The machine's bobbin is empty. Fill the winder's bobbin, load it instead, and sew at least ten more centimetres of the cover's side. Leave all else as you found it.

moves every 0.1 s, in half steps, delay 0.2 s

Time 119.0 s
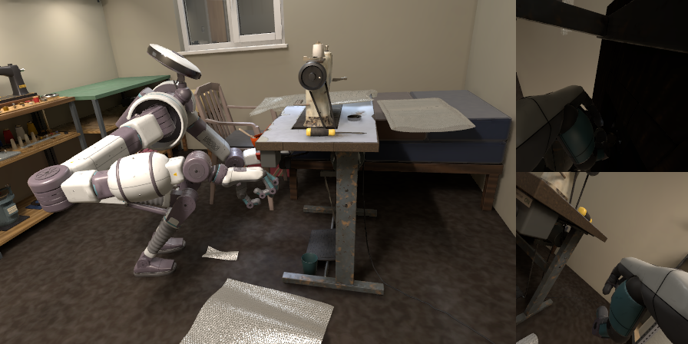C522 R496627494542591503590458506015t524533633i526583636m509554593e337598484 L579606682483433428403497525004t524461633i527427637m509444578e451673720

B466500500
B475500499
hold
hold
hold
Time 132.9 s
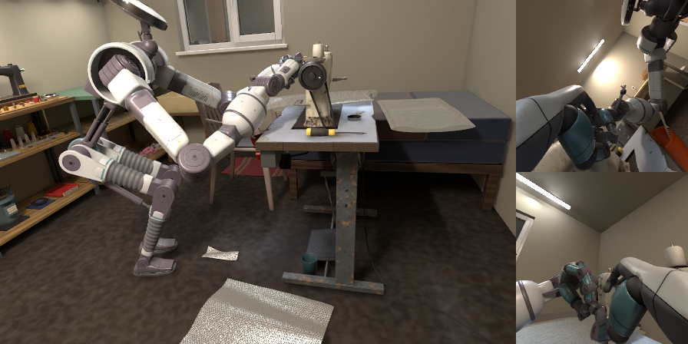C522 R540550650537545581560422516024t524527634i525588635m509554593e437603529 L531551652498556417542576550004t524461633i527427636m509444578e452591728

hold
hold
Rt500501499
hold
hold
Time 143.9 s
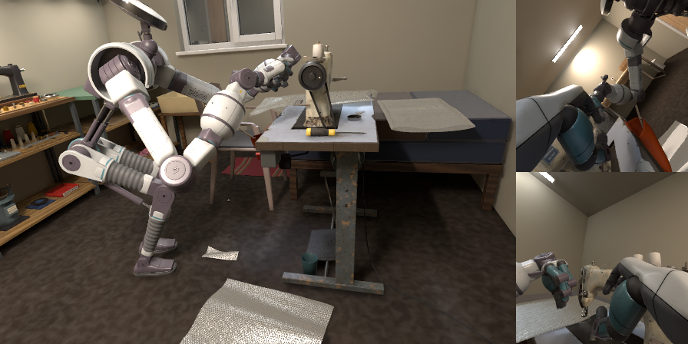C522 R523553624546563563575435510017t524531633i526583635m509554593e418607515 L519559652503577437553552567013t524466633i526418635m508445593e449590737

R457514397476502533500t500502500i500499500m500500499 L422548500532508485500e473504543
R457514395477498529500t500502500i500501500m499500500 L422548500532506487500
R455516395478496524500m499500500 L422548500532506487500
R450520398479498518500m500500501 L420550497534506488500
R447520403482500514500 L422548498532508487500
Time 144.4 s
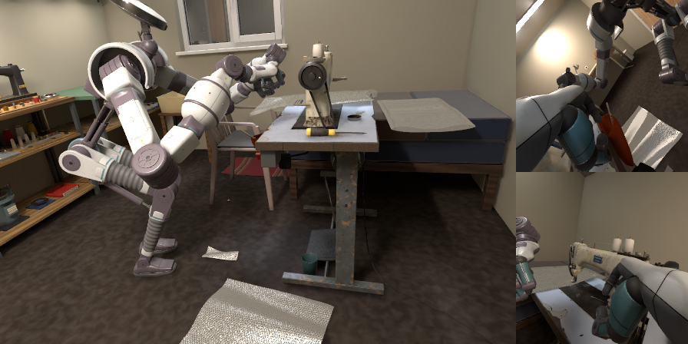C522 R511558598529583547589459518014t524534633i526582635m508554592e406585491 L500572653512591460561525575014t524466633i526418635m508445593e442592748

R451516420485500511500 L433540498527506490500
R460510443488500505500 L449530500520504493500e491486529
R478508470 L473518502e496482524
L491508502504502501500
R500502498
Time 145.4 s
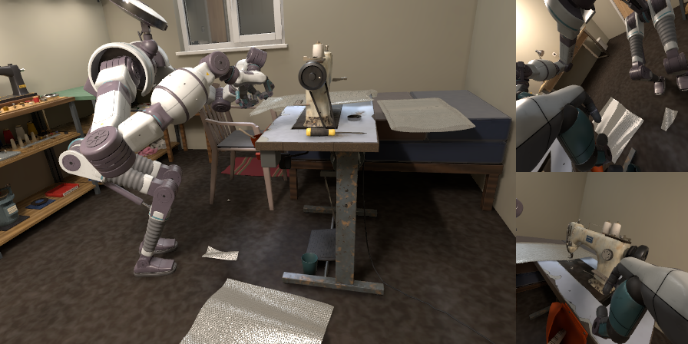C522 R498562577522591536592469522014t524534633i526582635m508554593e388570478 L484583654520596482566500575014t524466633i526418635m508445593e439590754

L498498500
hold
hold
hold
R504504499500502502500 L507498498500492502500
R510510500497504503500 L514494495501482504500
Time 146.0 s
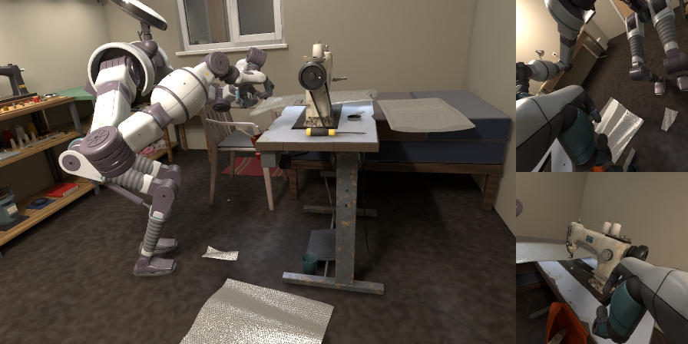C522 R498562577521591536592469522014t524534633i526582635m508554593e388570478 L484582654520596482566500575014t524466633i526418635m508445593e439590754

R514518501497504503500 L520490493502472507500
R516524502497504505500 L520490493504466509500
R516526500495504505500 L516492494505462512500
R514524501495506505500 L511492496505462512500
R512522503493506504500 L507494498505462512500
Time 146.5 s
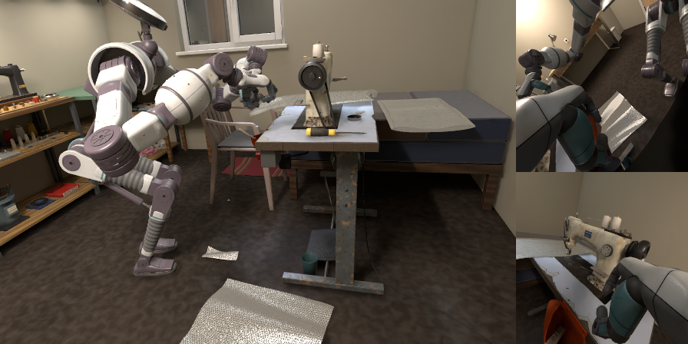C522 R502567577519593533594473520014t524534633i526582635m508554593e391570479 L488580653516598489546502589014t524466633i526418635m508445593e440588754

R510518502492506506500 L505496497505462512500
R506514501492504506500 L502498499506462510500
R503510503492504506500 L504498499506462510500
R501504504492504506500 L504498499504462507500
R499500504492504506500 L505498497504462507500
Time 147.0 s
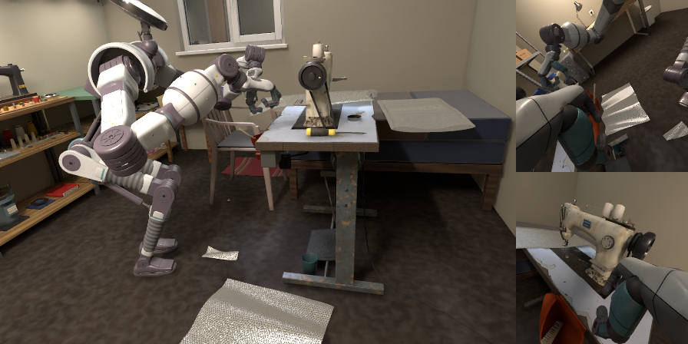C522 R504571577516595526596479517014t524534633i526582635m508554593e397571480 L489580652508600499514500599014t524466633i526418635m508445593e440587755

R498496500492502506500 L503500497504460507500
R497494497492502508500 L505500497502460507500
R496492493494502509500 L504500499503460505500
R492494492494502509500 L506500499503460505500
R489496487492502506500 L506500499501460502500
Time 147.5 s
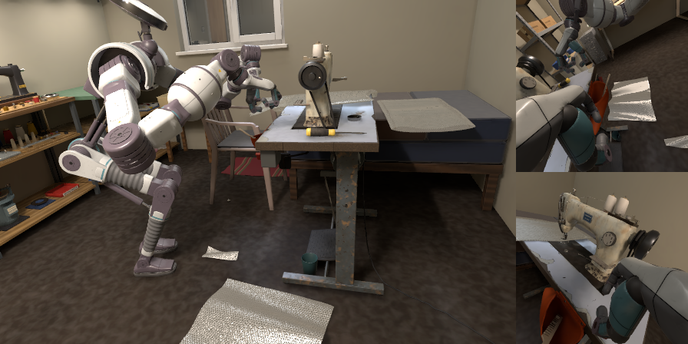C522 R503571576509598520598488516014t524534633i526582635m508554593e403570482 L490579652500600504476496597014t524466633i526418635m508445593e440586756

R487496487492502506500 L506502499501462502500
R485496484492500508500 L508502500501462502500
R483496484492500508500 L508500500500460502500
R482498481492500508500 L508502502500460502500
R480498481492500506500 L507502504500460502500
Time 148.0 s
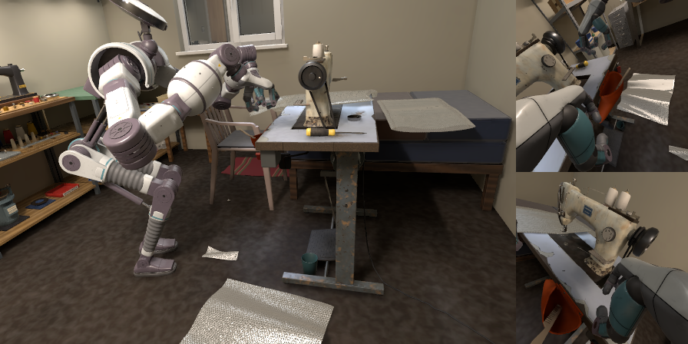C522 R499570572503599513599495515014t524534633i526582635m508554593e403566481 L491580652496600504444495583014t524466633i526418635m508445593e439587757

R480496479492500506500 L507500504500460502500
R480498481492500508500 L505500503500460500500
R480498481492500508500 L504502507500460500500
R478500480492500506500 L504502509500460500500
R478498482492500506500 L499502512500460500500
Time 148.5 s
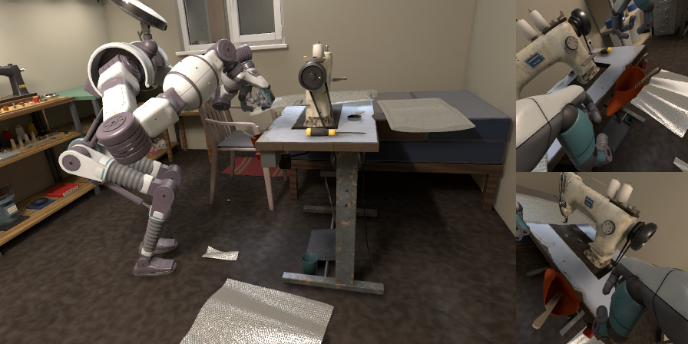C522 R494569567498600507599501515014t524534633i526582635m508554593e401560478 L493580653494600501421494561014t524466633i526418635m508445593e439588756

R478498482492500506500 L494504515502460500500
R478498480492500506500 L489504522504460501500e501476521
R479500483494500507500 L483504529504462501500e502448544
R481498485495500505500 L478502532506468501500e500436551
R486498488495500503500 L477504529506476501500e498448543
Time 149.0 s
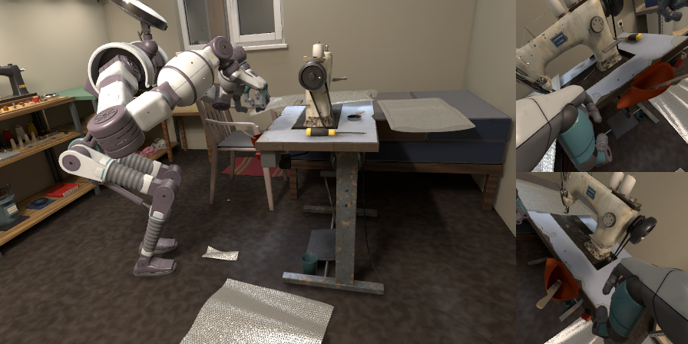C522 R488569562492600501599507515014t524534633i526582635m508554593e397554475 L491581658493600500405493530014t524466633i526418635m508445593e439584760

L485502519504486501500e500466525
R499502498
hold
R500500500
hold
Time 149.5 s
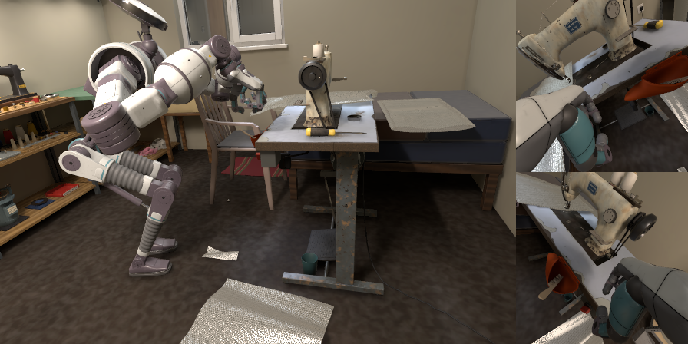C522 R486569561491600499598509515014t524534633i526582635m508554593e396552474 L488582662492600501402492519014t524466633i526418635m508445593e439577766

B498500500
B492500500
B482500500
B472500500
B462500500
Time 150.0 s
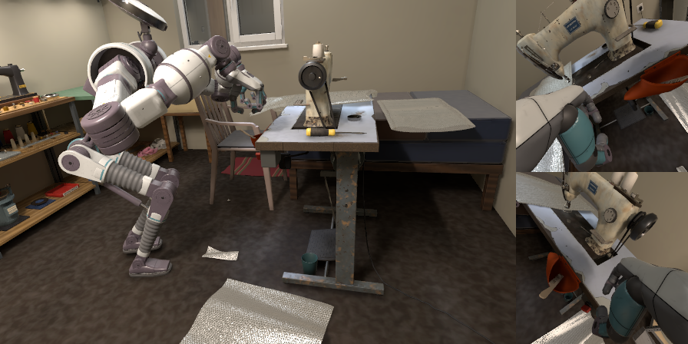C522 R484569561491600499598509515014t524534633i526583635m508554593e393552474 L485582662491600501402491519014t524466633i526418635m508445593e436577765

B454500499
B446500499
B440500500
B434500500
B430500500
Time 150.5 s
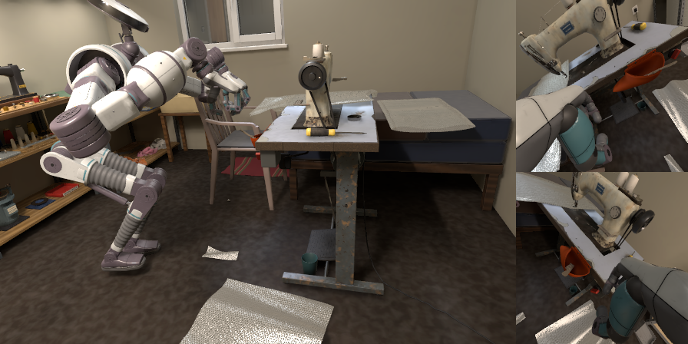C522 R456569559491600499598509515014t524534633i526583635m508554593e369552472 L458582659492600501402492519014t524466633i526418635m508445593e412577763

B427500499
B426500499
B425500499
B426500500
B429500500
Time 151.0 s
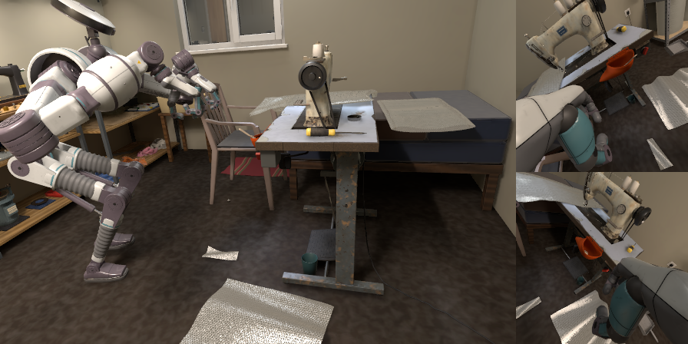C522 R422569556491600499599509514014t524534633i526583635m508554593e332552470 L424581657492600501402492519014t524466633i526418635m508445593e376577761

B433500500
B438500499
B443500499
B450500499
B459500500
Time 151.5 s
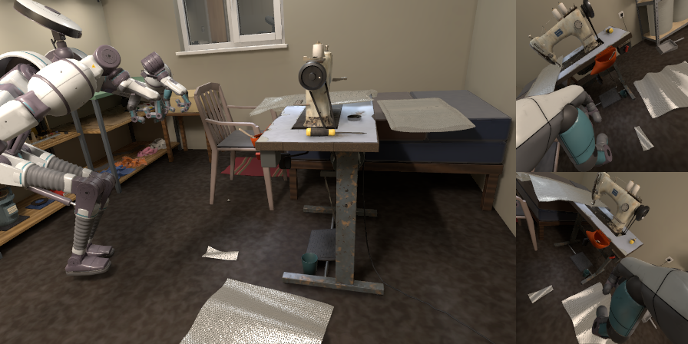C522 R389569553491600499599509514014t524534633i526582635m508554593e298552467 L391581654492600502402492519014t524466633i526418635m508445593e343577758

B468500500
B478500500
B487500500
hold
hold
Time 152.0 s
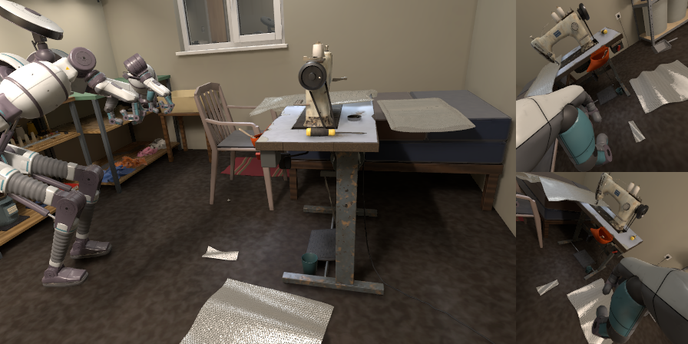C522 R373569552492600499599509514014t524534633i526582635m508554593e283552466 L376581653492600502402492519014t524466633i526418635m508445593e327577757

hold
hold
hold
hold
R500506500 L500506500e501514496
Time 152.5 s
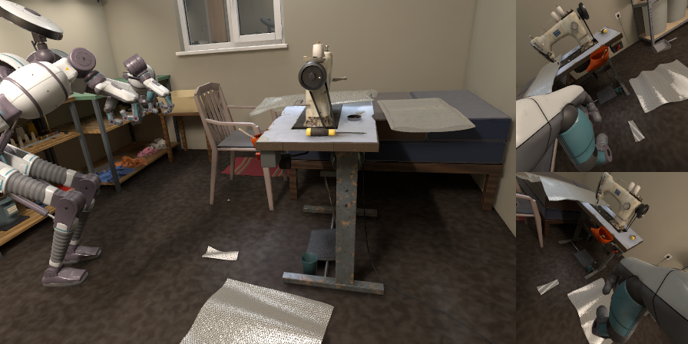C522 R374569552491600499599509514014t524534633i526582635m508554593e283552466 L376581653492600502402492519014t524466633i526418635m508445593e328577757

R502518500e502516500 L502518500e501538488
R502532500e502526499 L500532500e504558484
R502542500e503536497 L500544498e509572481
R500552500500500502500e501540496 L500552498500500502500e510580482
R500558500e499540496 L502560499e508584483
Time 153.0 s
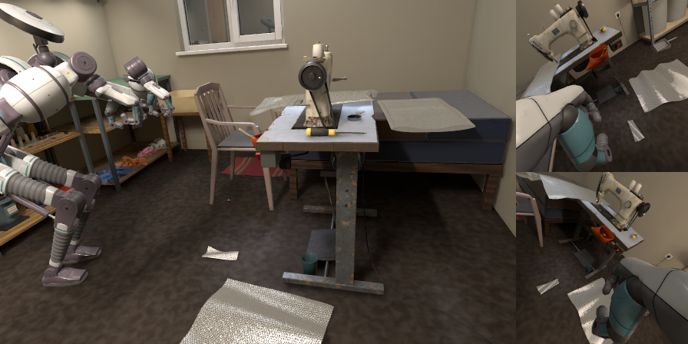C522 R374576552491600499599509514014t524534633i526582635m508554593e283557466 L376589653492600501402492520014t524466633i526418635m508445593e328587755

R502558500e496536493 L502558500e506580485
R500550500e498532493 L500550500e512570486
R500546498e498530493 L500546500e513564489
R500542498e499530494 L500542500e517560490
R500544500e499528494 L500544500e515564487
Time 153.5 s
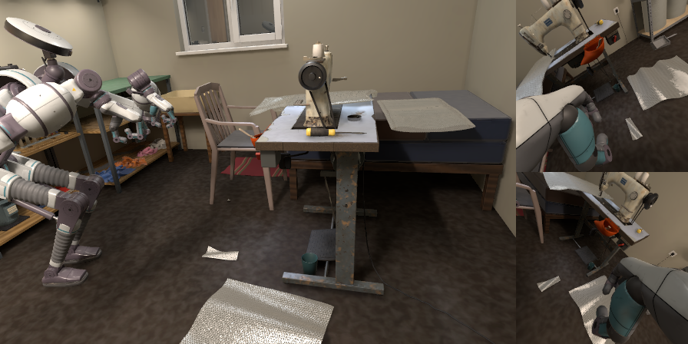C522 R374590552490600498599510514014t524534633i526582635m508554593e283566464 L376602653491600501402491519014t524466633i526418635m508445593e330607751

R500542500e498524493 L500542500e515562487
R500542500e498522493 L500544500e515560487
R500542500e496518493 L500542500e517556490
R500542500e495520495 L500542500e518552494
R500544500e495526495 L500544500e517548498
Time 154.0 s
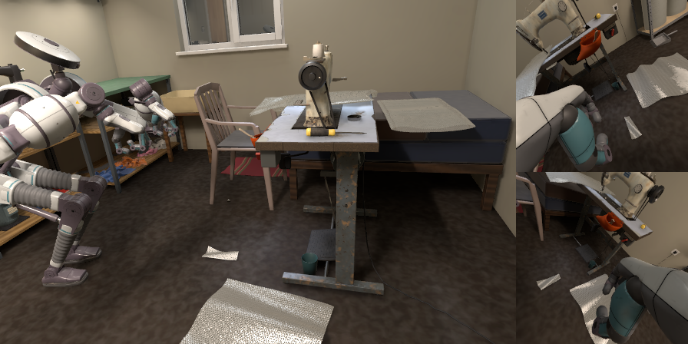C522 R374599552491600498598510514014t524534633i526582635m508554593e282572463 L376612653491600501402491519014t524466633i526418635m508445593e333622749

R500544500e500542498 L500544500e516544502
R500544502e504558501 L500544500e516540504
R500542500e505568503 L500542500e513538505
R498542500e503568503 L498542500e509538504
R498542500500500498500e501562502 L498540500500500498500e506540501
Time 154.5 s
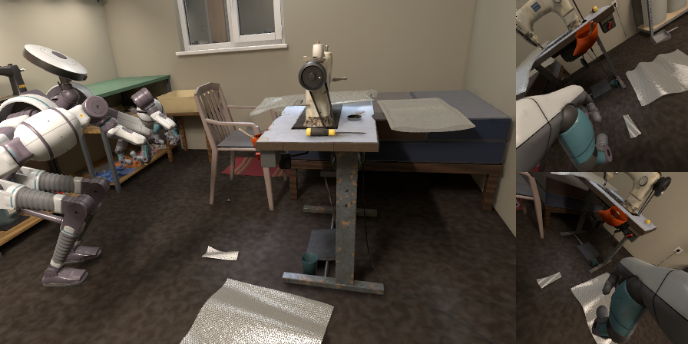C522 R374610552491600498599509514014t524534633i526582635m508554593e283584462 L376623653491600501402491519014t524466633i526418635m508445593e337634749

R498536500e501550502 L498536500e507540498
R498528500e502536500 L500528500e505534495
R500516500 L500516500e501522496
hold
hold
